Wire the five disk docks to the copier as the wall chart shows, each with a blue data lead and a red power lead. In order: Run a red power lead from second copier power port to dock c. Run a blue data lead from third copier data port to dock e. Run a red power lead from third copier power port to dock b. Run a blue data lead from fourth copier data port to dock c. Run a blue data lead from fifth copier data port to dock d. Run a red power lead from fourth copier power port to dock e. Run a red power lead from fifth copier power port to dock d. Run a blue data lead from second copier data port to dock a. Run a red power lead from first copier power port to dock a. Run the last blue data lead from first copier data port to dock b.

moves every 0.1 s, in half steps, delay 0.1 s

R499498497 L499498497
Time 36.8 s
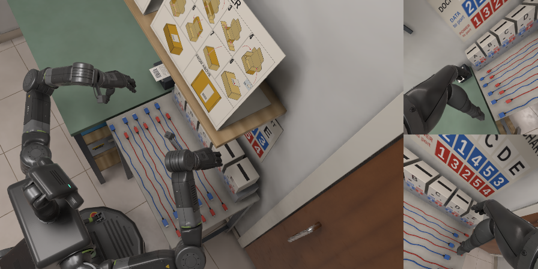C565 R529814366500600500587500550096t515488623i521606624m504606625r487607622l472604602e520801284 L450815435500600500413500450096t515512623i521394624m504394625r487393622l472396602e371815444

Lm500502500
Li498500500m500519499r500511501l500502501
Li496500500m500544485r500542494l502524507
Li495500500m502555462r502563467l506554496
Lm502540457r503550448l507561468
Li498500500m502517469l505538455
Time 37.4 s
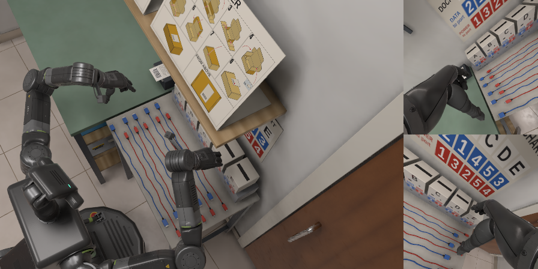C565 R529814366500600500587500550096t515488623i521606624m504606625r487607622l472604602e520801284 L450815435500600500413500450073t515512623i516395624m505453591r489457590l477451597e371815444

Ll501511465
Lm500501494l500500486
Lm500500496r500500498l501500496
Rm500498500 Lr500499496l501499497
Ri498500500m500481499r500489501l500498501 Ll500499497
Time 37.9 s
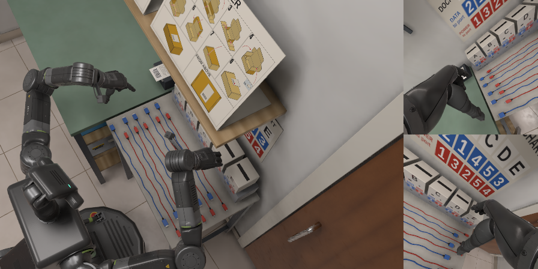C565 R529814366500600500587500550096t515488623i521606624m504606625r487607622l472604602e520801284 L450815435500600500413500450072t515512623i515394624m506456575r490460569l479462562e371815444

Ri496500500m500456485r500458494l502476507 Lr500500498
Ri495500500m502445462r502437467l506446496 Lr500500499
Rm502460456r503450448l507439468
Ri498500500l505462455
Rl501489465
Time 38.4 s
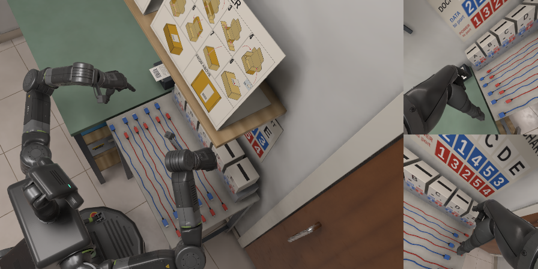C565 R529814366500600500587500550071t515488623i516604624m506544581r490540575l479538576e520801284 L450815435500600500413500450072t515512623i515394624m506456575r490460566l479461560e371815444

Rm500499494l500500486
Rm500500495r500501495l501500495
R498496496l501501497 L498494496
R498494496r500500498l501500498e502504504 Le511508502
Rr500500499l500501499e504510508 Le522518507
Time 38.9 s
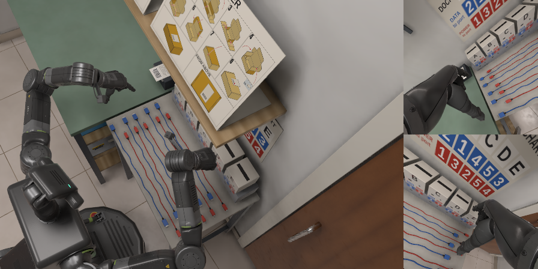C565 R529814366500600500587500550072t515488623i515605624m506544574r490540567l479538560e520801284 L449814435500600500413500450072t515512623i515394624m506456575r490460566l479461560e372816444

Re507516512 Le531526508
Re506518513 Le534528511
R499496497e506516513 Le534526511
Re507516512 L498498496e531524508
R499500497e504512508 L499498497e522516507
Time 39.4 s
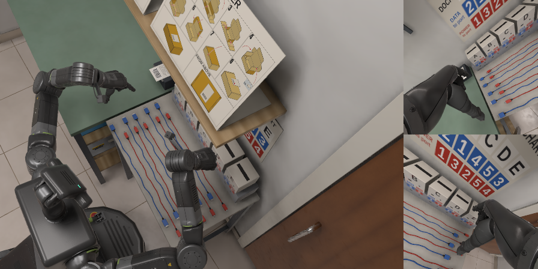C565 R529814366500600500587500550072t515488623i515606624m506543574r490540566l479539560e521805286 L450815435500600500413500450072t515512623i515394624m506456575r490460566l479461560e379822446

Re501506506 Le512508503
R498498496
hold
hold
hold
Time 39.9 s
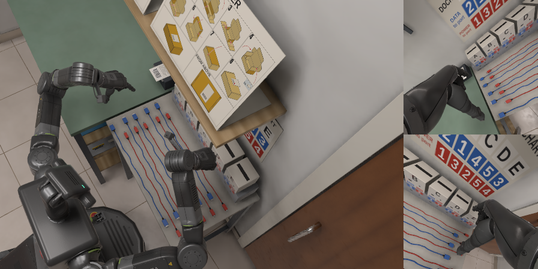C565 R529814366500600500587500550072t515488623i515606624m506543574r490540566l479539560e522806287 L450815435500600500413500450072t515512623i515394624m506456575r490460566l479461560e381823446

hold
hold
R498500499502500501500
R493502503507500504500
R490504508511498509500e502504497
R487506513514498514500e504506491
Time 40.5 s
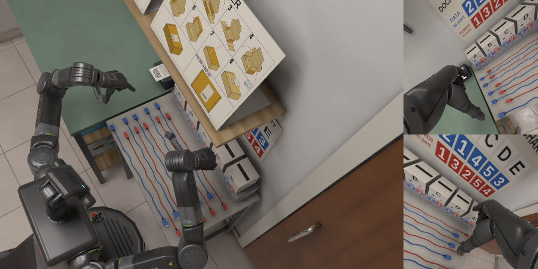C565 R529814367498600502587501550072t515488623i515606624m506543574r490540566l479539560e522807287 L450815435500600500413500450072t515512623i515394624m506456575r490460566l479461560e381823446

R482506517518498519500e504506486
R477506521522500524500e504510486
R470506523526500529500e506514480
R465504524530500534500e506516480
R459500526534502542500e508518474
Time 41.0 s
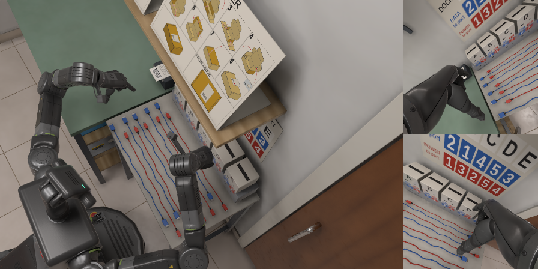C565 R522816373479596519585508552072t515488623i515606624m506543574r490540566l479539560e523809283 L450815435500600500413500450072t515512623i515394624m506456575r490460566l479461560e381823446

R453492527536504550500e507518476
R450486524538506559500e507522471
R447472522538508566500e507522468
R447462518539510574500e506524466
R452450511538512583500e506526463
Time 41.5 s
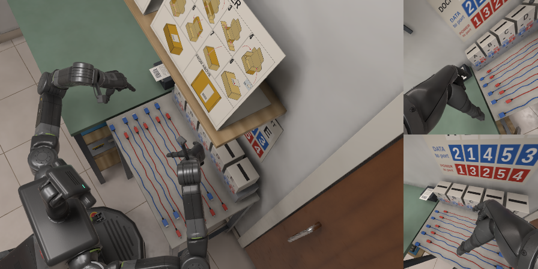C565 R509812381442566547579531553072t515488623i515606624m506543574r490540566l479539560e525814275 L450815435500600500413500450072t515512623i515394624m506456575r490460566l479461560e381823446

R461438505538514590500e504526457
R472426498537516599500e503528459
R489416491535516607500e502528458
R512410482532518615500e500530457
R535410473527518621500e499528451
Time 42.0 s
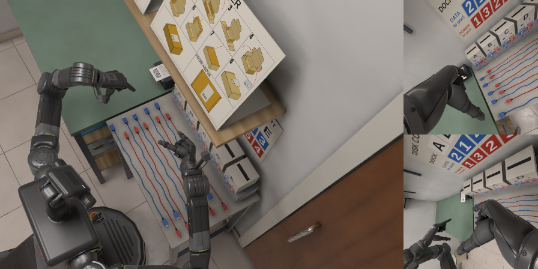C565 R501793383426490566545566560072t515488623i515606624m506543574r490540566l479539560e525820265 L450815435500600500413500450072t515512623i515394624m506456575r490460566l479461560e381823446

R559414465527518629500e496528452
R581424458527516633500e495528453
R592436456526512635500e494526458
R581446465524504634500e496516473
R552452484521496624500
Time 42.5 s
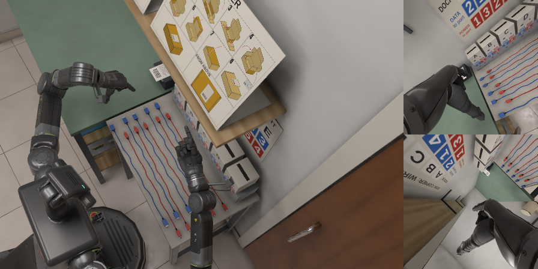C565 R521771374489423563476563574072t515488623i515606624m506543574r490540566l479539560e524825255 L450815435500600500413500450072t515512623i515394624m506456575r490460566l479461560e381823446

R528464502516492616500
R523480508513492607500
R540494501508502597500e502486511
R557508490503510586500e501488503
R563522482496514582500e499484494
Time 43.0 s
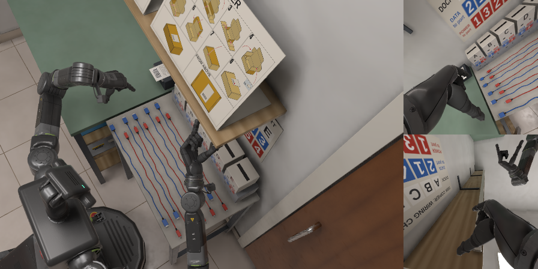C565 R534766374557439554438510578072t515488623i515606624m506543574r490540566l479539560e525821257 L450815435500600500413500450072t515512623i515394624m506456575r490460566l479461560e381823446

R557540480491516578500e498482492
R545554479485516577500e498480492
R533568479480516573500e498480492
R520578473477516571500e497478491
R513584458475520570500e496482485
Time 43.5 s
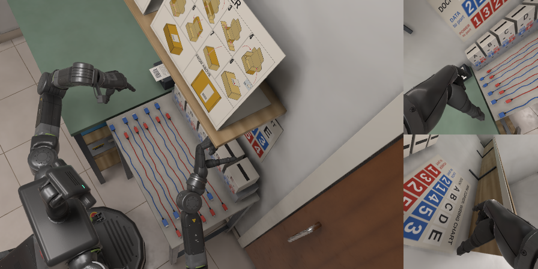C565 R547781369588493547452482586072t515488623i515606624m506543574r490540566l479539560e524817254 L450815435500600500413500450072t515512623i515394624m506456575r490460566l479461560e381823446

R513584437476528565500e494484477
R517578417480538559500e493486471
R517568406485544552500
R512560402488544547500
R507552403490544541500
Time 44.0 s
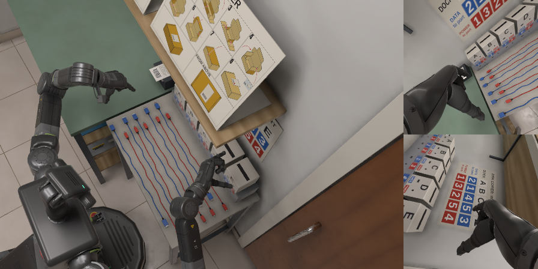C565 R551803351587545519489481597072t515488623i515606624m506543574r490540566l479539560e522814246 L450815435500600500413500450072t515512623i515394624m506456575r490460566l479461560e381823446

R500546406491542535500
R494540412492540531500
R492536418491538528500
R490530424492536523500
R489524430492532519500
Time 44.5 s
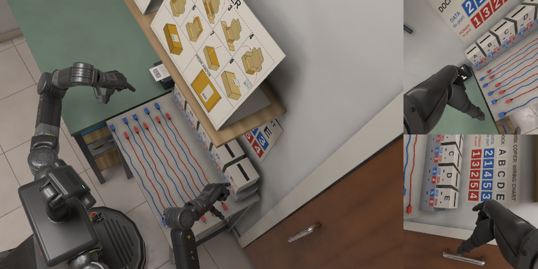C565 R550815328572568488526490596072t515488623i515606624m506543574r490540566l479539560e520814240 L450815435500600500413500450072t515512623i515394624m506456575r490460566l479461560e381823446

R488520439494528516500
R489516447494524513500
R490512457495520511500
R492508466496516507500
R492504476497512505500
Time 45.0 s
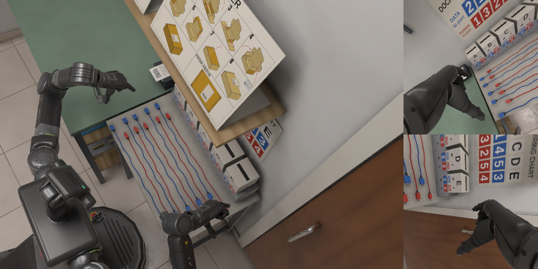C565 R547820314560575470546498589072t515488623i515606624m506543574r490540566l479539560e518813236 L450815435500600500413500450072t515512623i515394624m506456575r490460566l479461560e381823446

R496502485
R497500493
hold
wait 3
R497496498
hold
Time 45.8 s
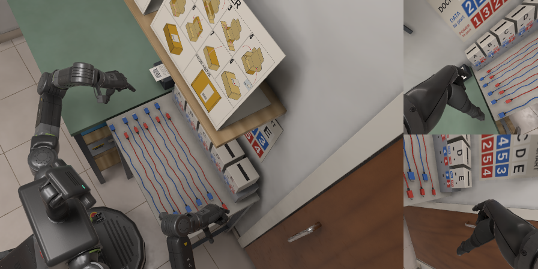C565 R546821312557575467550500587072t515488623i515606624m506543574r490540566l479539560e518813236 L450815435500600500413500450072t515512623i515394624m506456575r490460566l479461560e381823446

R497496498
hold
hold
R499504497t500505501i500495501 L515508488509506501500t500495501i500505501e504494501
R499510497t500511502i500490502 L532518478518514505500t500489502i500510502e513488502
R499518497502502501500t500511501i500488501 L548528467526520508500t500489501i500512501e525484502
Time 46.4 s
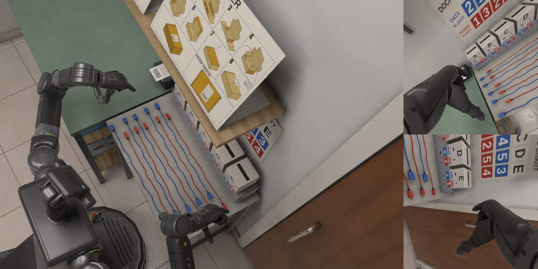C565 R546821312557575467550500587067t515491624i515602625m506543574r490540566l479539560e518814235 L452816434499600503412501452067t515509624i515398625m506456575r490460566l479461560e382822447

R499520497t500512500i500487500 L554532462531522508500t500487500i500513500e531480501
R499526497t500510500i500489500 L557536461533522508500t500490500i500511500e533476501
R498530496t500511500i500488500 L556536463532522507500t500489500i500512500e539480499
R498534496t500512500i500488500 L556538463532524507500t500488500i500512500e549490499
R498534499t500511500i500488500 L556538463532524507500t500489500i500512500e557500497
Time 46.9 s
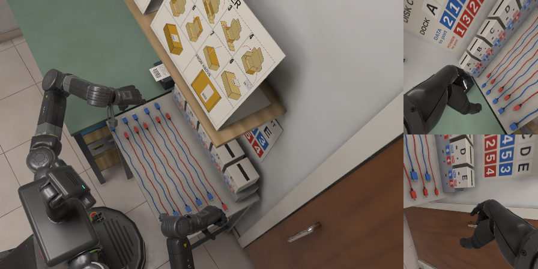C565 R546828312556576467551500586039t515509625i515582626m506543574r490540566l479539560e518817234 L465824426495595529405504470039t515491625i515418626m506456575r490460566l479461560e392818447

R498534499t500510500i500488500 L556540463532524509500t500490500i500512500
R498528499t500509500i500488500 L556536463532524509500t500491500i500512500
R498526499t500509500i500495500 L555538464533524508500t500491500i500505500
R498522499t500503500 L554538466532522507500t500497500
R498518499t500504499i500494499m500500499r500500499l500500499 L547534469527520506500t500496499i500506499m500500499r500500499l500500499
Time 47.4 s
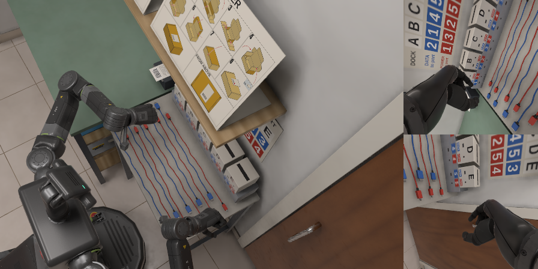C565 R546836312557576467551500586016t515524625i516567626m506543574r490540566l479539560e517820232 L479834419497583555400503491016t515476625i516433626m506456575r490460566l479461560e408820444

R498512499t500502500i500497500m501500500r500500499 L537526474521516504500t500498500i500503500m500500499l501500500
Rt500502500 L520514484513510502500t500497499i500502499
Rt500508498i500495498m500500499r500500499l500500499 L506504494t500492498i500506498m500500499r500500499l500499499
R497498501t500501500i499500500m500500501r500500501l500500501 Lt500499500i499500500m500500501r500500501l500500501
Rt499501500r500500501l500500501 Lt500496500i500504500m500500499r500500499l500500499
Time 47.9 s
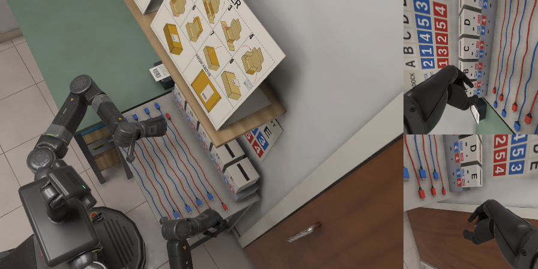C565 R546838311556576467551500586007t515530624i516561624m506543573r490540565l479539559e517821232 L486838415500575566400500500006t515469623i516439624m506456573r490460565l479461559e414821442

Rt500499501m500500501 Lt500493498i501507498m500500497r500500497l500500498
Ri500501500 Lt500501501i500497501m500500501r499500500l500500501
Lm500500502r500500502
Lr500500502l500500502
L497496501
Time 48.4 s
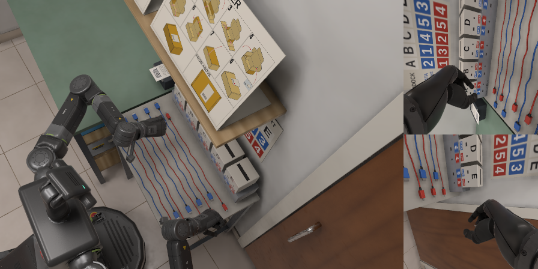C565 R546838311556576467551500586009t515529624i515564625m507543574r490540566l479539560e517821232 L486838415500575566400500500008t515470624i516437626m506456574r490460566l479461560e414821442

hold
hold
hold
B500501500
B496509500
B490523501
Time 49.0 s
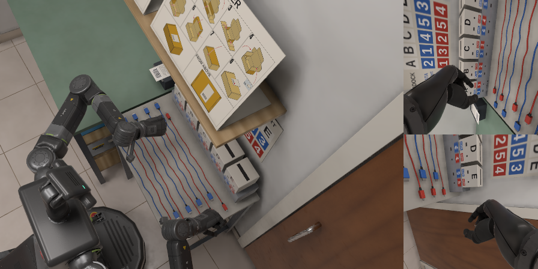C565 R546838312556576467551500586009t515529624i515564625m507543574r490540566l478539560e516821232 L486838415500575566400500500010t515471625i516436626m506456574r490460566l478461560e413821443

L491498503 B484536501
B481543501
B482540501
B487530501
B493515500
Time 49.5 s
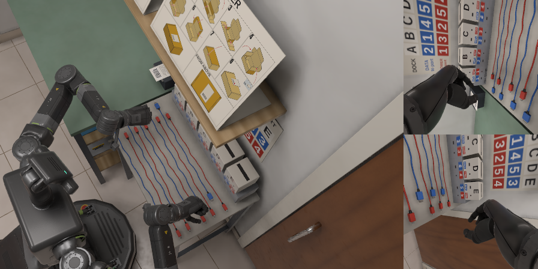C565 R527837326557575467550500587009t515529624i515564625m507543574r490540566l479539560e499821245 L467838429500576565400501500010t515471625i516436626m506456574r490460566l478461560e395821456

hold
hold
hold
L492498504500500500500
hold
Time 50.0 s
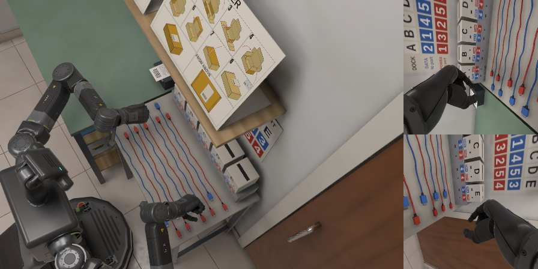C565 R528839325556576467550500586009t515529624i515564625m507543574r490540566l479539560e498821246 L467838428500575566400500500010t515471625i516436626m506456574r490460566l478461560e395821456

hold
hold
hold
R513510509496508495500 L514510507506490502500
R527522520491518492500 L531522515511480502500
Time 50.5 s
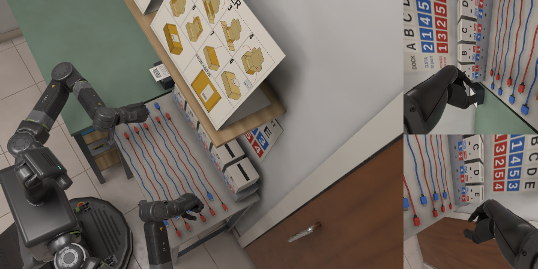C565 R527838326557576467551500586009t515529624i515564625m507543574r490540566l479539560e499821247 L467838429500575566400500500010t515471625i516436626m506456574r490460566l478461560e396821456

R542538530489528488500 L548536525515470503500
R551542536487532487500 L558540529518466505500
R553544535487534484500 L558542529520464506500
R553544535485536483500 L556542528521464504500
R549548535485536483500 L552544527521464504500
